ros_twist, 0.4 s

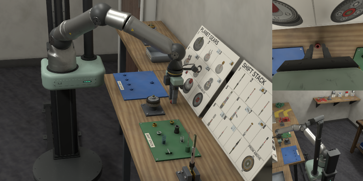R 503 457 15, 0 0 -100, 100 2 0, 31. Base. Camera 2030 -78 865, -87 21 -45, 22 98 3

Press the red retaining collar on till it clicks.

twist: {linear: {x: 0.000, y: 0.000, z: -0.008}, angular: {x: 0.00, y: 0.00, z: 0.00}}
gripper: {position: 0.031}
cmd_vel: {linear: {x: 0.000, y: 0.000}, angular: {z: 0.000}}
